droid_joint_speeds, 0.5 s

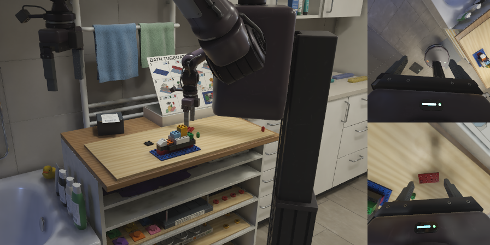R joints 72 93 -105 91 -57 0 95, 316 -558 61, 0 0 -100, -12 -99 0, 78. L joints 150 32 -135 102 -75 45 146, 470 208 424, 0 0 -100, 0 -100 0, 110. Torso joints 846. Base. Camera 29 937 618, 19 -92 -35, -98 -21 1

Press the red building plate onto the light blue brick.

[-0.13, -0.13, -0.09, -0.12, 0.21, 0.03, 0.03, 0.29, 0.00, 0.00, 0.00, 0.01, 0.00, 0.00, 0.00, 0.00, 0.000, 0.000, 0.000, 0.000]
